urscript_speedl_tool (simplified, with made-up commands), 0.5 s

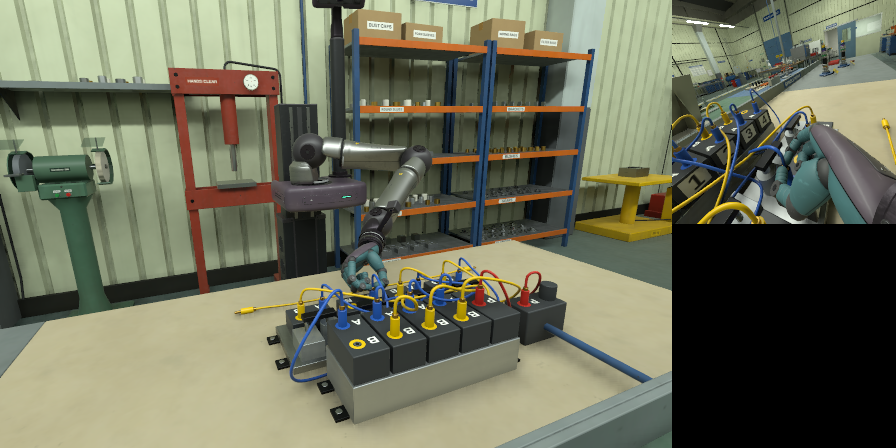R 69 319 662, 30 59 -75, -87 -16 -47, 0, tips 21 37 105, 19 57 106, 6 44 68, -10 41 59, -21 39 54. Base. Camera 1212, -1 25 97, 100 3 0

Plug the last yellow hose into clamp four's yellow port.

speedl(in_tool([0.027, 0.009, -0.041, 0.00, 0.00, 0.00]), a=5)
rq_move(227)
set_thumb([-0.001, -0.006, -0.001])
set_index([-0.003, 0.010, 0.001])
set_middle([0.001, -0.001, 0.006])
set_ring([0.000, -0.001, 0.005])
set_little([0.000, 0.000, 0.005])
set_base([0.000, 0.000, 0.000])
